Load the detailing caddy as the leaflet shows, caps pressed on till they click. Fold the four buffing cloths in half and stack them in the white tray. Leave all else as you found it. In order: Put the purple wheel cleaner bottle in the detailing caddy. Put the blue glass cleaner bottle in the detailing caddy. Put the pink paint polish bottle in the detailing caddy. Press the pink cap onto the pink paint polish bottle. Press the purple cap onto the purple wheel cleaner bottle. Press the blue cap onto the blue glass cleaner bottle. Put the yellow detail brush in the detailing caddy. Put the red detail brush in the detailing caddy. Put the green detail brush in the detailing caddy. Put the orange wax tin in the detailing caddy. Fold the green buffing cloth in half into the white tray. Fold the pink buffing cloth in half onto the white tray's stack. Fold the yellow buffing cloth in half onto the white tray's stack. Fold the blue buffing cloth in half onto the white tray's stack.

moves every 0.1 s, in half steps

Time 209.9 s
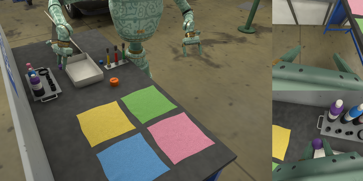C541 R388678506478593470419500558032e377605587 L607698577517576438404500474110e609657682

R406492495500520500500
R406492490500520500500
R410494486500520500500
R412496480499520502500
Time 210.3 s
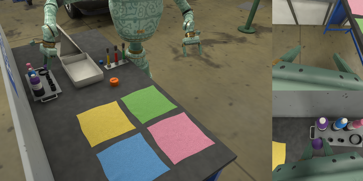C541 R368677504474593474428500570032e377605588 L607698577517576438404500474110e609657682

R415500475499518502500
R425506472499512502500
R441514473
R457516477
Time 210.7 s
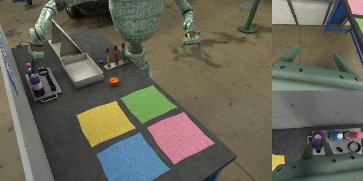C541 R353679498472593475434500575032e381608581 L607698577517576438404500474110e609657682

R473512483e519506469
R487506491
hold
R500500500
hold
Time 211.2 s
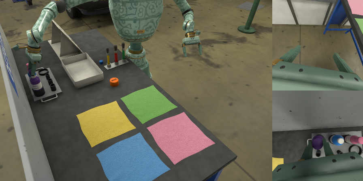C541 R350680496472593475433500575032e384609577 L607698577517576438404500474110e609657682

hold
hold
R500500500501500498500
R501500498
R501502498
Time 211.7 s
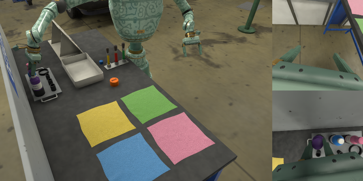C541 R350680496472593475433500575032e384610577 L607698577517576438404500474110e609657682

R501502498
R501502498
R501502498
R500504500
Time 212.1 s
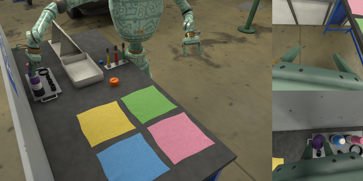C541 R350681495472593475433500575032e385610576 L607698577517576438404500474110e609657682

R500504503
R500504503
R500504500
R500504500
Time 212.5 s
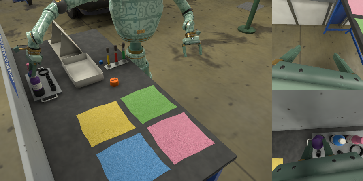C541 R350682496472593475433500575032e385610576 L607698577517576438404500474110e609657682

R500504500
R499504502
R500504500
R500504500
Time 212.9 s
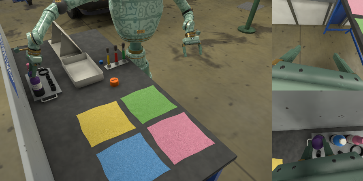C541 R350683496472593475433500575032e385611576 L607698577517576438404500474110e609657682

hold
R500502500
R502504501
R502504501
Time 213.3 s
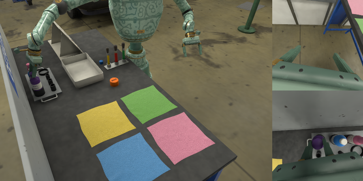C541 R351684496472593475433500575032e386611575 L607698577517576438404500474110e609657682

R499504502
R499504502
R500504500
R500504500
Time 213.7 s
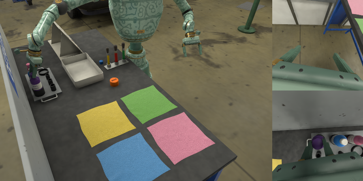C541 R350685496472593475433500575032e386612575 L607698577517576438404500474110e609657682

hold
R502504501
hold
R500500500
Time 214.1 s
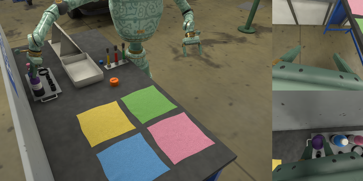C541 R350686496472593475434500575032e386612575 L607698577517576438404500474110e609657682

hold
R500500500
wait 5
R500502500
hold
R502504501
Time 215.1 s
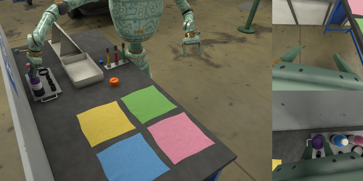C541 R350686496472593475433500575032e386612575 L607698577517576438404500474110e609657682

R500506500
hold
R500508500
hold
R500510500
hold
R500512500
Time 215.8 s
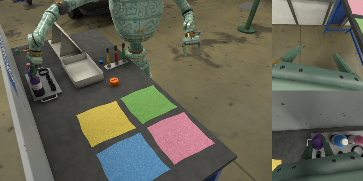C541 R350686496472593475434500575032e386612575 L607698577517576438404500474110e609657682

R500514500
hold
R500516500
hold
R500516500
R500518500
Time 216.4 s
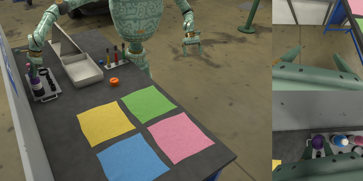C541 R350686496471592475434500575032e386612575 L607698577517576438404500474110e609657682

hold
R500520500
hold
R500522500
R500524500
hold
R500526500
hold
R497504498500500500500
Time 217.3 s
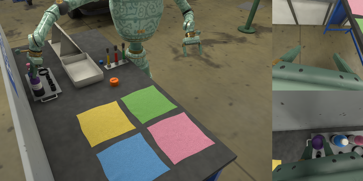C541 R350686496471592474434500575032e386613575 L608698577517576438404500474110e609657682

R498504499501500498500
hold
hold
hold
